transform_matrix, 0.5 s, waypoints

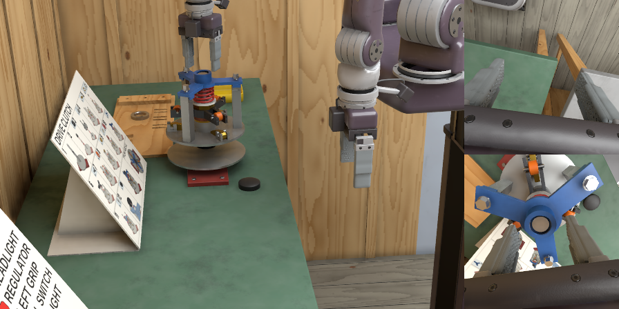R 468 -254 269, -1 0 -100, -85 53 1, 62. L 229 330 250, 0 0 -100, 0 100 0, 94. Base. Camera 537 1544 856, -7 -90 -42, -100 9 -3
right matrix: -0.532 -0.846 -0.006 0.468 -0.846 0.532 0.003 -0.254 0.001 0.007 -1.000 0.269; gripper: 0.062
left matrix: -1.000 0.000 -0.001 0.229 0.000 1.000 0.000 0.330 0.001 0.000 -1.000 0.250; gripper: 0.094
base: 0.000 0.000 0.000

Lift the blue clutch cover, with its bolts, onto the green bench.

right matrix: -0.532 -0.847 -0.007 0.468 -0.847 0.532 0.003 -0.253 0.001 0.007 -1.000 0.240
left matrix: -1.000 0.000 -0.001 0.230 0.000 1.000 0.001 0.330 0.001 0.001 -1.000 0.250
